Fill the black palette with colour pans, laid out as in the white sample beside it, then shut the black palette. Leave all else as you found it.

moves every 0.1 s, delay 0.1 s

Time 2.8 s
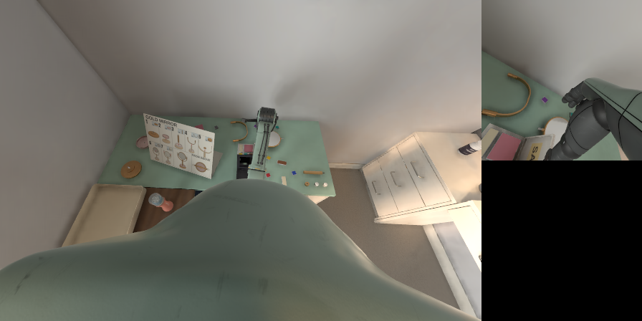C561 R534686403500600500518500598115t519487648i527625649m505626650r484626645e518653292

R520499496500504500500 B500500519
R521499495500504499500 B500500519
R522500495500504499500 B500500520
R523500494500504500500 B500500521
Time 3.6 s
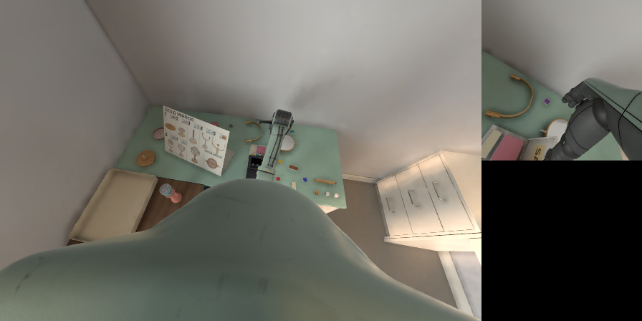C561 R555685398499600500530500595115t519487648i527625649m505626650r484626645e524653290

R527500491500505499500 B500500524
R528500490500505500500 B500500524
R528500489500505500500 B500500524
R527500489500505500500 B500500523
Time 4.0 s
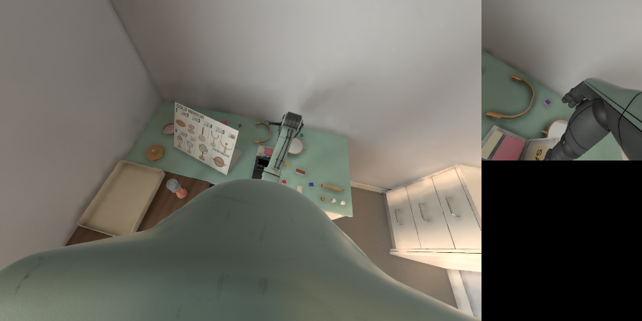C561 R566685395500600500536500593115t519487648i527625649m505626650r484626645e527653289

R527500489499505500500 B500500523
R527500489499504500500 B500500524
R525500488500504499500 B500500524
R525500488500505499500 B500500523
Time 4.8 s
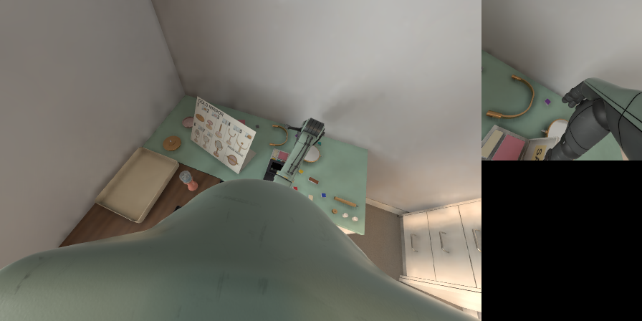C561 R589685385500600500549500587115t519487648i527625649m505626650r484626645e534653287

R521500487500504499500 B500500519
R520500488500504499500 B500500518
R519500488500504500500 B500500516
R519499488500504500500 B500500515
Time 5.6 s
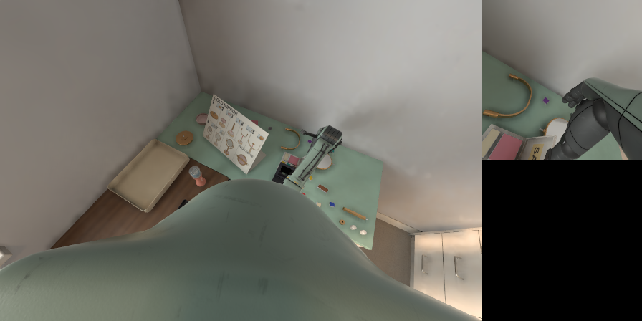C561 R606686374499600500559500581115t519487648i527625649m505626650r484626645e540652284

R510500492500502500500 B500500508
R509500493500502500500 B500500506
R508500494500502500500 B500500505
R506500495
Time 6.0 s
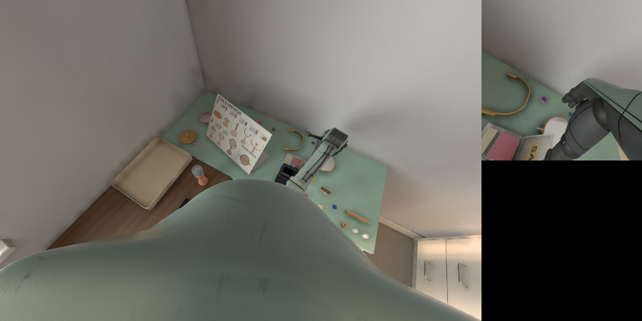C561 R611685371500600500561500579115t519487648i527625649m505626650r484626645e541652283

R505500496500501500500 B500500502
R504500497
R503500498
R502500498
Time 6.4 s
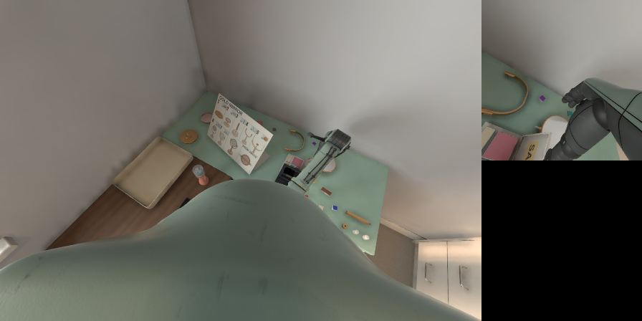C561 R614685369500600500563500578115t519487648i527625649m505626650r484626645e542652282

hold
R501500499500501500500
hold
hold
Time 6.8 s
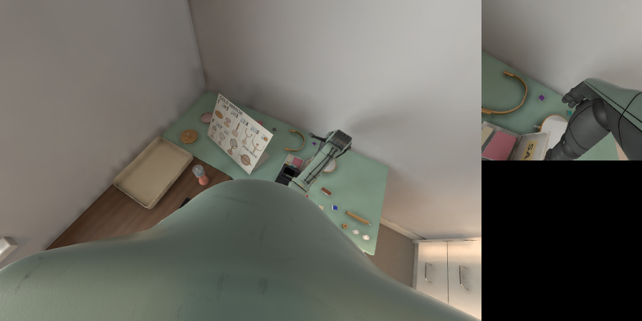C561 R615685368500600500563500577115t519487648i527625649m505626650r484626645e542652282

hold
Ri499500500m500497500
Ri497500500m500477497r500485501
Ri495500500m501444479r500454492
Ri494500499m502434451r502428461
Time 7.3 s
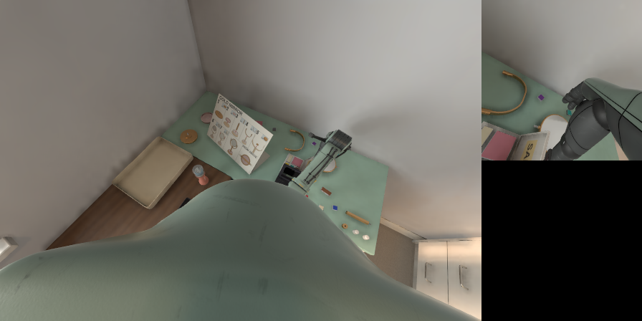C561 R615686368500600500563500577112t519487648i525625649m505611649r484617646e542652282

Rm502454446r503440441
Ri497502499m502482462r503470448
hold
Rr500499492
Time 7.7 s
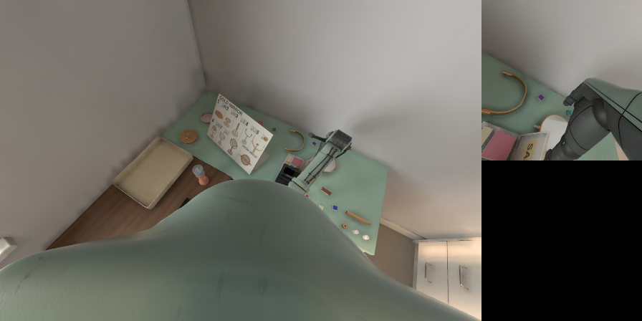C561 R615686368500600500563500577081t520487647i520622649m508553592r487548587e542652282

Rt500501500i500499500r500501495
R499498493501503501500t500504501i500494501m500500499
R499495484501507501500t500507501i500491501
R498490475502512502500t500509501i500490501
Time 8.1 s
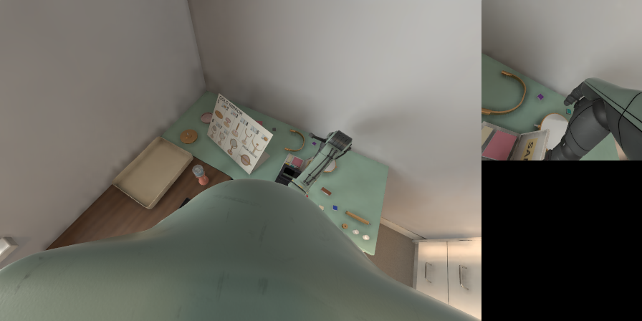C561 R614685366499600501566500575078t520489648i520620649m508552590r487548580e542652281

R497487469503515503500t500510500i500490500
R497486466503517503500t500511500i500490500
R497485466502517502500t500511500i500490500
R497484465502517502500t500510499i500490494
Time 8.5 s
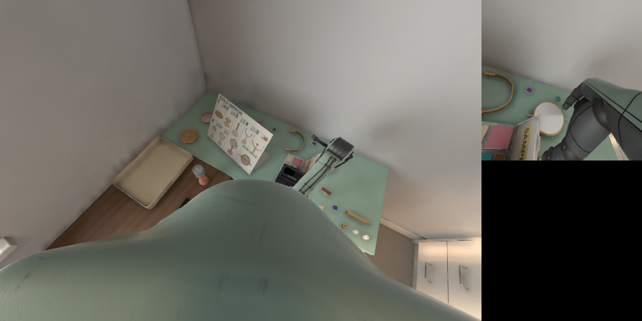C561 R614679353496600506582499558058t520502649i520607650m508552590r487548580e537656274

R497484465503517503500t500510495i501489489
R496485464503517502500t500511487i501490484
R496487464503518502500t502511482i502491486
R496488464503518502500t502508485i502491492
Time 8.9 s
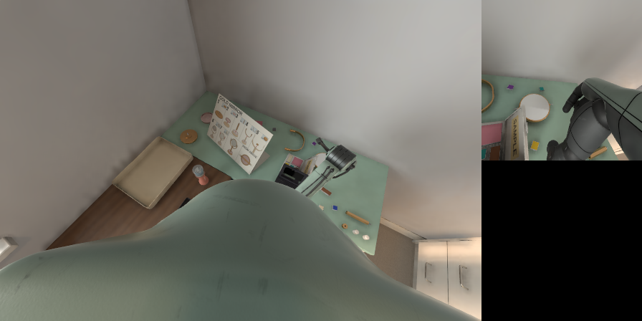C561 R612672337496599513594499534036t520517640i521592636m508552590r487548580e532659267

R496488464503517501500t502508492i501497497
R496490463503517501500i500497499
R496491462503517501500t500503499i500498499
R496493462503517501500i500498500
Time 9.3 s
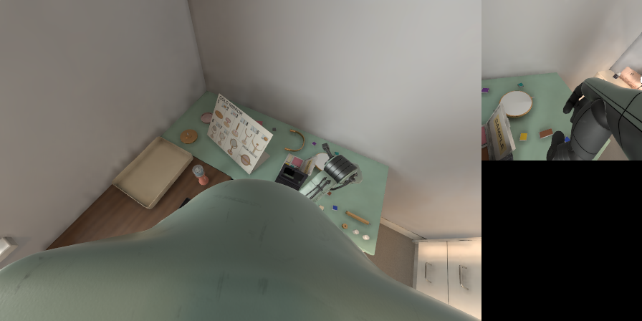C561 R611667321499598520600500508024t523526629i522586630m508552590r487548580e527662261

R496495462503518500500t500501500
R496497462503518500500i500499500
R495500462503517500500t500504499i500496499m500500498r500500498
R495503463503517499500t500501500i500499500m500501500r500500499
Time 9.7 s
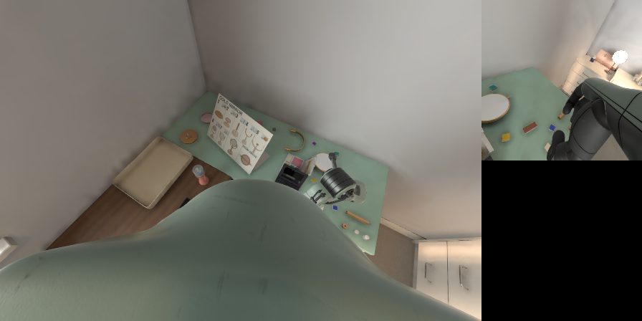C561 R609665305505597525598500481022t522527629i523584630m508552590r487548580e520663255

R496506465503517499500i500501500
R497508471502514499500m500500501r500500501
R497509480501510499500i500501500
R499507489501506499500
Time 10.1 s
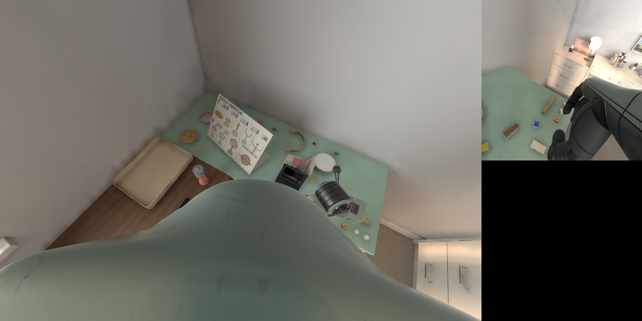C561 R608668290513595528591500458021t522528629i523584630m508553590r487548580e510664248

R500503496
hold
hold
hold
R500504500e501504501
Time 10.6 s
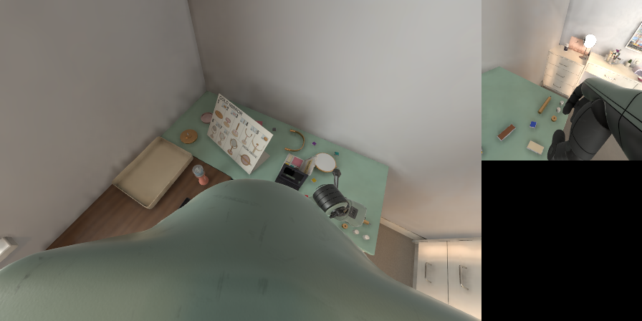C561 R608669289514595528590500456021t522528629i523584630m508552589r487548580e509664247

R500509500e501509501
R500514500e501515501
R500519500e501519500
R500524500e499521500
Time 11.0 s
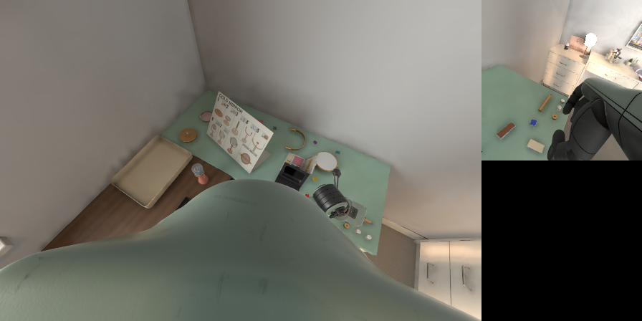C561 R608669289514595528590500456021t522528629i523584630m508552589r487548580e509663247

R500527500e497521498
R500524500e498521499
R500522500e500521500
R500521500e501521500
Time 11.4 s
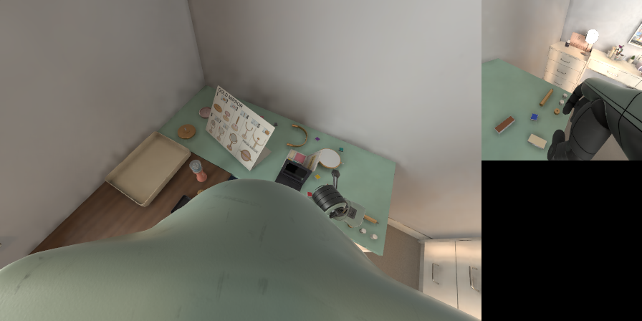C561 R608671289514595528590500456021t522528629i523584630m508552589r487548580e508663246

R499521500e501521500
R499520500e501521501
R500520500e501521501
R500521500e501521501
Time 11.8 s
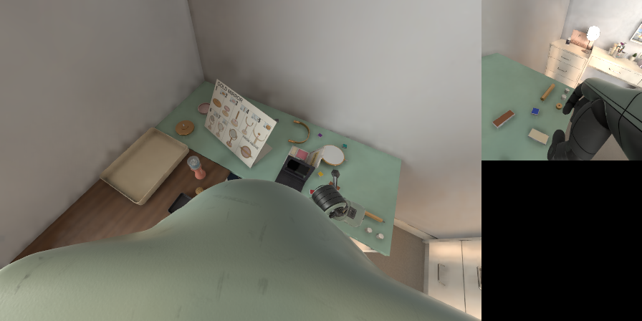C561 R608671289514595528590500456021t522528629i523584630m508552589r487548580e508663246

R500522500e500521500
R500521500e501521500
R500521500e501521501
R500521500e501521501
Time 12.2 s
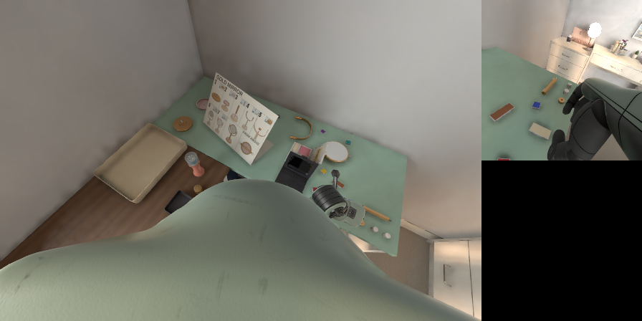C561 R608671289514595528590500456021t522528629i523584630m508552589r487548580e508663246

R500521500e501521501
R500521500e501521500
R500519500e502521501
R500515500e504521502
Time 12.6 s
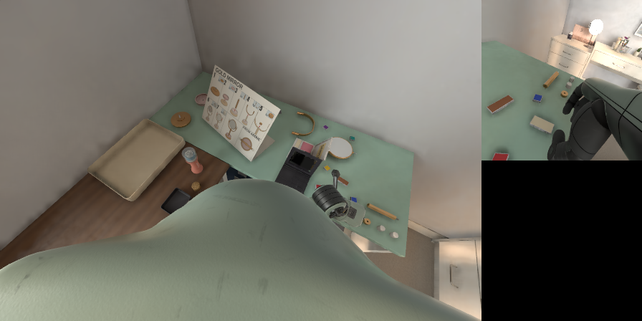C561 R608671289514595528590500456021t522528629i523584630m508552589r487548580e508663246

R500510500e504516502
R500505500
hold
hold
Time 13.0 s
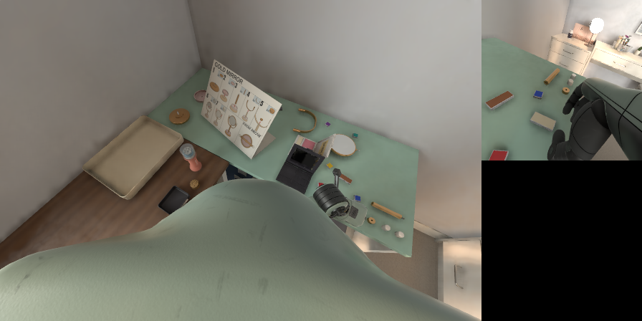C561 R608669289514595528590500456021t522528629i523584630m508552589r487548580e509664247

hold
hold
R505506507
R510511513
R512513516500501501500
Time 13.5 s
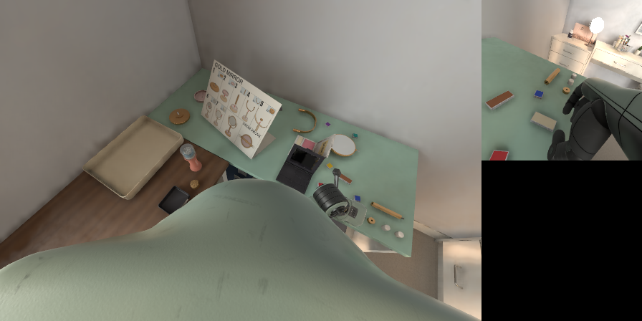C561 R609670290514595528590500456021t522528629i523584630m508552589r487548580e510664247

R512513516
R509514511
R505513506
R502508503
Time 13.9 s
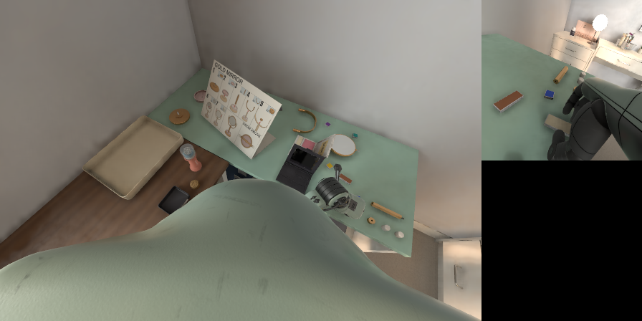C561 R614677297513595528590501456021t522528629i523584630m508552589r487548580e513664250

hold
hold
hold
R500501499
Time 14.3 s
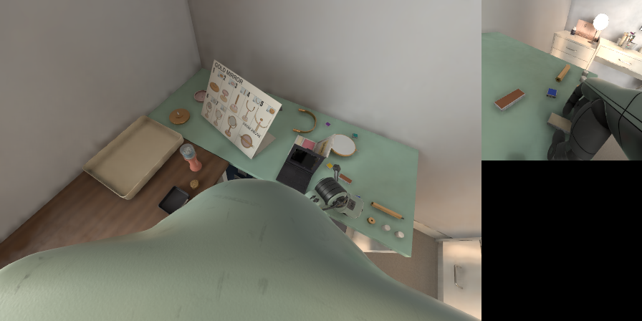C561 R614678297513595528590501456021t522528629i523584630m508552589r487548580e513664250

R500503500
R500504500
R500504500
R500504500
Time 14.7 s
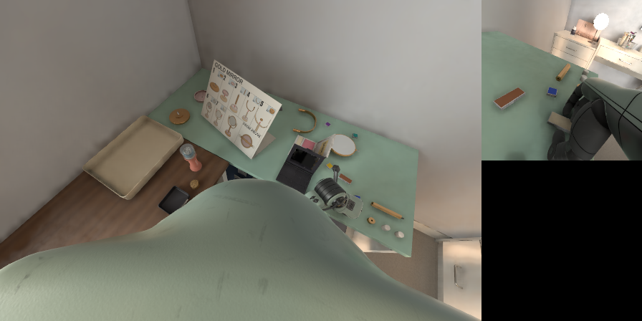C561 R614679297513595528590501456021t522528629i523584630m508552589r487548580e513664249

R500504500
R500504500
R500504500
R500503500
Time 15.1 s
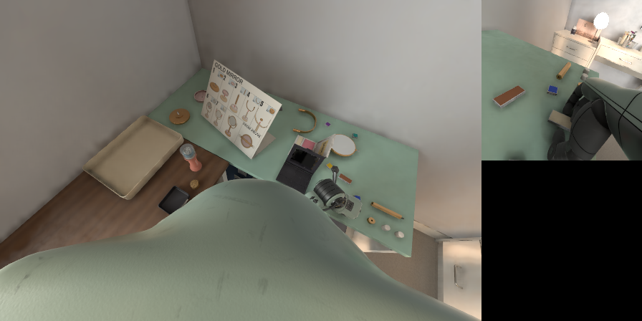C561 R614681297513595528590501456021t522528629i523584630m508552589r487548580e512664249

R499502500499500500500
hold
R500502500
hold
R501501500t499503500i500497500
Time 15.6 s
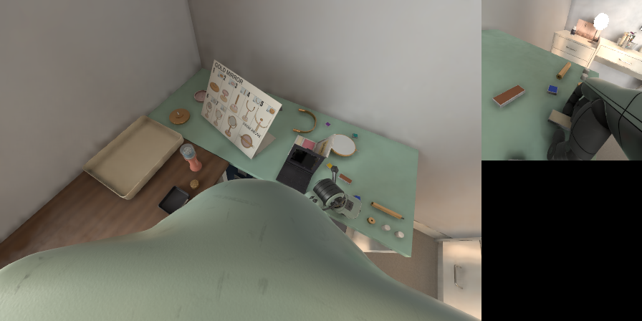C561 R614681297513595527590500456021t523528628i523584630m508552589r487548580e512664249

R502498499t500507500i501494500
R503496499t500510500i501491500
Rt500503500i500500501
Rt500500499i500499499m500500499r500500499
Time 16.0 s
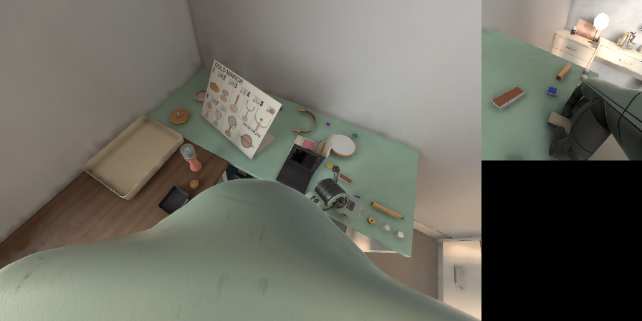C561 R615680297513595527590500456010t523536629i524577630m508552589r487548580e513664249

Rt500496500i500498500m500500501r500499500
Rt500501500i501495500m500500501r500500501
Rt500503501m500500501r500500501
Rt500504500i500497500
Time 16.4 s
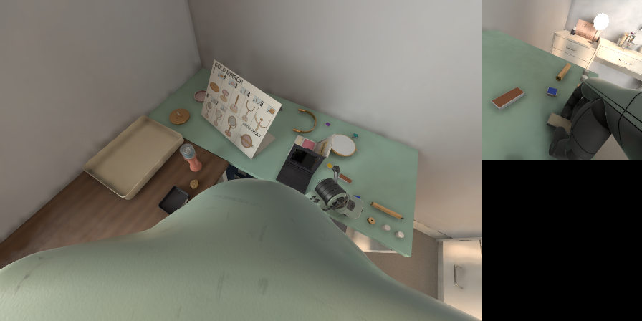C561 R615680297513595527590500456010t522535629i524575631m508552590r487548580e513664249

Rt500499500i499500500
Rt500501499i500497499m500500499r500500499
Rt500502498i501496498m500500496r500500496
hold
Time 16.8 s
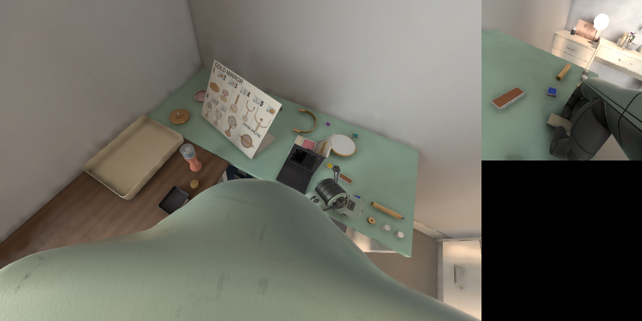C561 R615680297513595527590500456009t522535629i524574631m508552589r487548580e513664249

Rt500504499i501496499m500500496r500500496
Ri501495498m500500496r500500496
R500497500m500500496
R500492500t500503499i500496499m500500496r500500497
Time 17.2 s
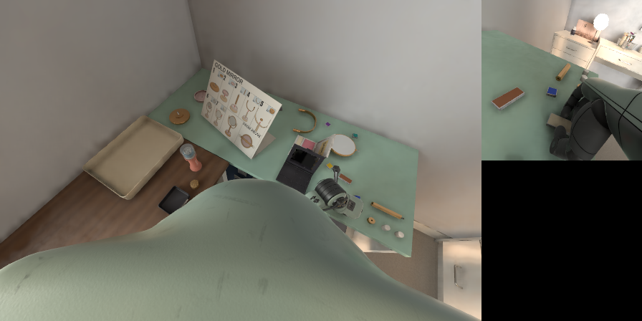C561 R615680297513595527590500456009t522536629i524574631m508552584r487548574e513664249

R498487501500496500500m500500496r500501497
R494484502500490500500
R489484504500486500500r500502499
R484486506500484500500i501497498
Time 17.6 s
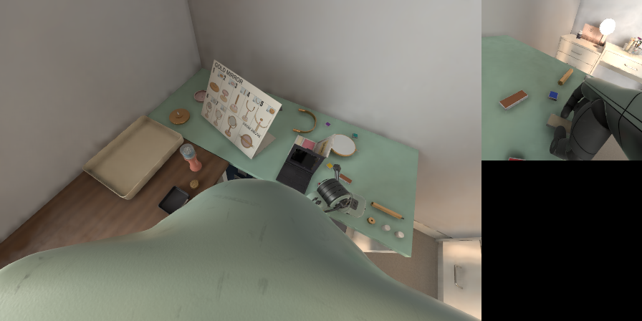C561 R613674298511595528594500465009t522535629i524574631m508553579r487549571e514664250

R480489507501483500500m500500501
R479491508501483500500i501496498
R478493508500483500500t500504498m500501500r500500499
R478495509500482501500m500501498
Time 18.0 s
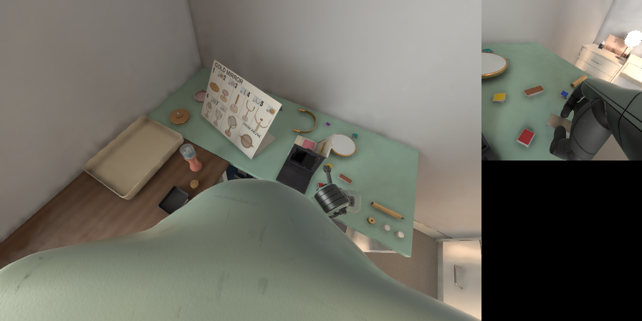C561 R604669301503595530599500490009t522535629i524574631m508553580r487550571e510664247

R478496509500482501500t500505498i500495498m500501497r500501498
R477497509501483501500i501494497r500501498
R477498509501483501500t501506497m500500498r500501498
R477498509500483500500
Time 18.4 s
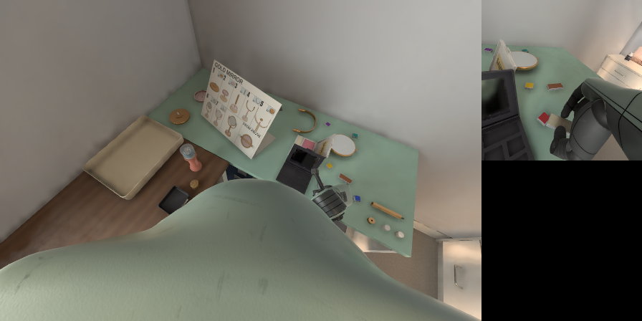C561 R593668305495595530599500517009t522536629i524574631m508554577r487551569e506664245

R477499509500483500500
R478499509501482501500
R478500509501482501500
R477501509500483501500
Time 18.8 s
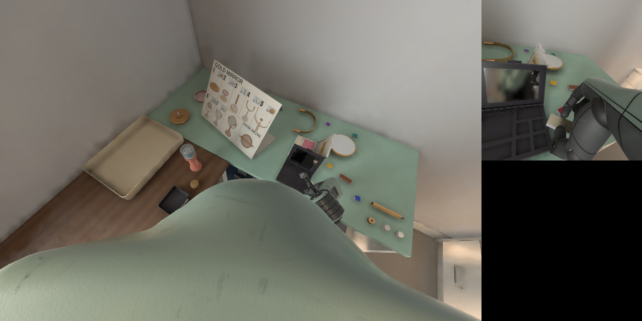C561 R583667309487595528590500543009t523536629i524574631m508554576r487552568e503664244

R477501509500483501500
R477502510500482501500
R477503510501482501500
R478504510501483501500
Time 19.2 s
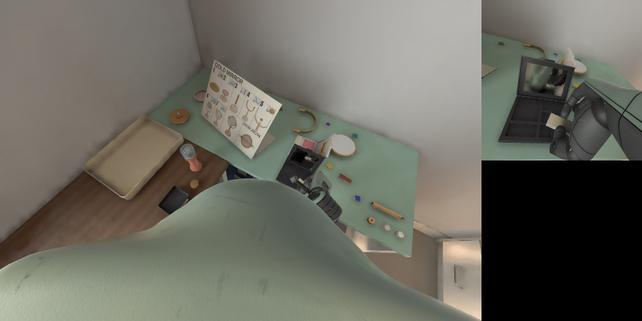C561 R572668313480595523576500565009t523536629i524574631m508554576r487552568e502664243

R478506509500483500500
R479507509500483500500
R482507507500486501500
R487506505500490501500
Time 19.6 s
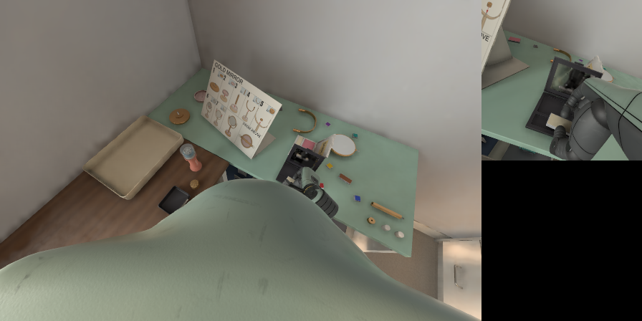C561 R562670316475595517557500582009t523536629i524574631m508554576r487552568e501664242

R493505503501493501500t500505498m500501499r500500499
Rt500503498i500496498
Rt500502499i500497499m500500502r500499501
R500500500m500499503r500499503
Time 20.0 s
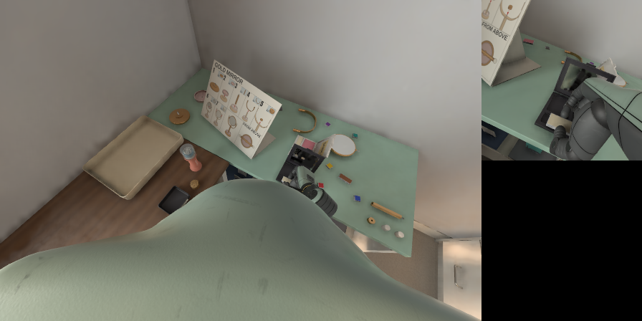C561 R559672317473595515549500587010t523536629i524574631m508554576r487552567e501664242

Rm500499504
R499501503r500499503
R497503509500501501500
R496506512500501502500
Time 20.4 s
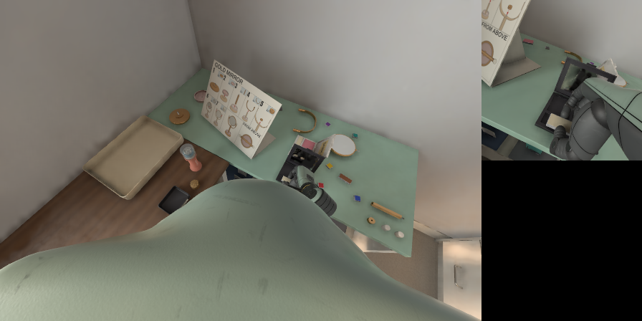C561 R559672318472595516550500587009t523536629i524574631m508553580r487550571e501664242

R496507510
R497507506501501501500
R499506502
R500505500
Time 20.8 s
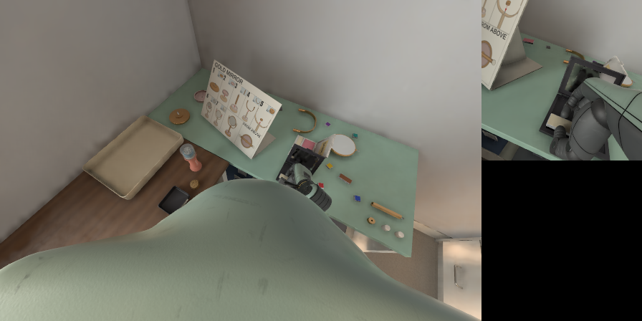C561 R557676322470594516551501586009t523536629i524574631m508553580r487550572e501664241

R500505500
R500504500
R500504500
hold
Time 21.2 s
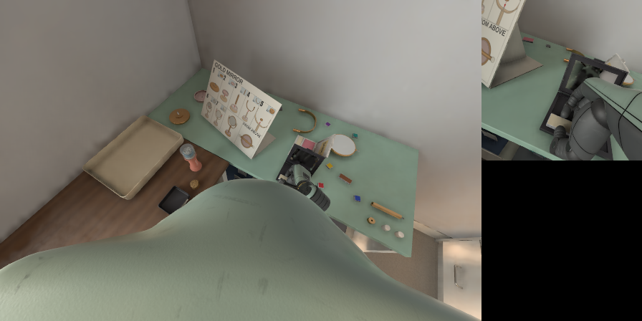C561 R557678322470594516551501586009t523536629i524574631m508553580r487550572e500664241

R500501500
hold
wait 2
R500500501501500500500
R500501501
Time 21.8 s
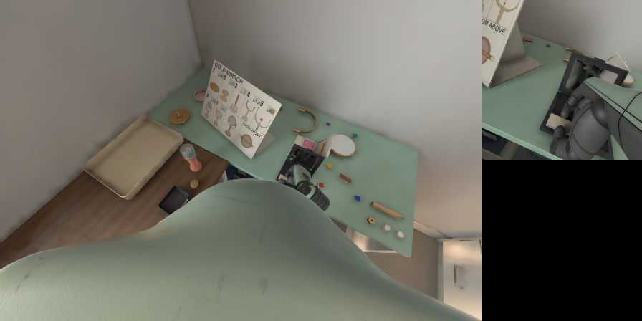C561 R557678322470594517551501586009t523536629i524574631m508553580r487550572e500664241

R500503500
hold
hold
hold
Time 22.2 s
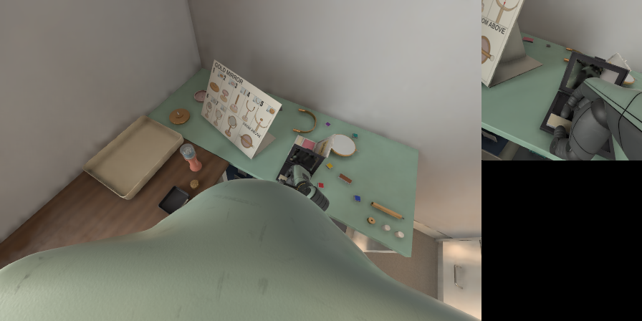C561 R557679322470594517551500586009t523536629i524574631m508553580r487550572e499664240

Rt499501499i500498499
Rt500501500i500499500
Rt500499500i500501500
hold
Rt500498500i500502500
Rt500498500i500502500
Rt500495500i499506499m500499505r500499504
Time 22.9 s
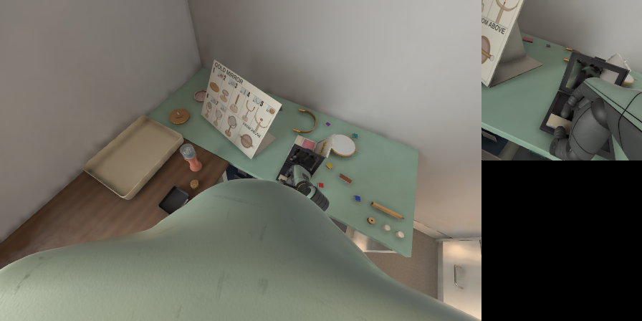C561 R557679322470594517551500586011t522534629i524575631m508553580r487550572e499664240

Rt500493501i499508499m500500507r500499506
Rt500496500m500500507r500499506
Rm500500505r500500504
hold
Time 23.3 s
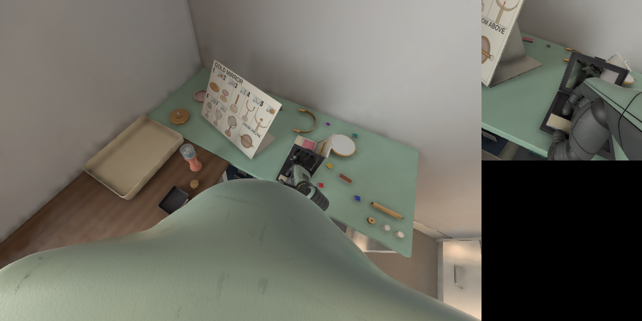C561 R557679322470594517551500586021t522528629i523583630m508553586r487549577e499664240

Rr500500502
R500499500m500500501
R500498500
R500496500
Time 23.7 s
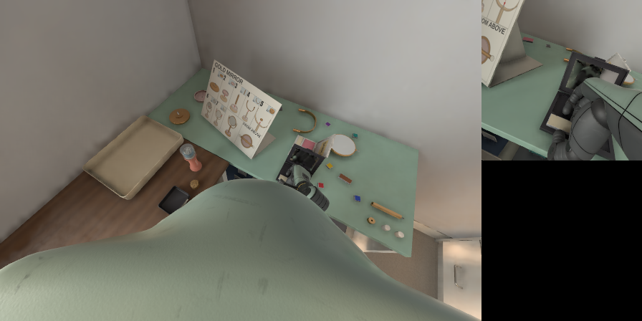C561 R557679322470594517551500586021t522528629i523584630m508552589r487549580e499664240

R500492500
R500487494500501500500
R500485482500504500500
R506484472501507500500
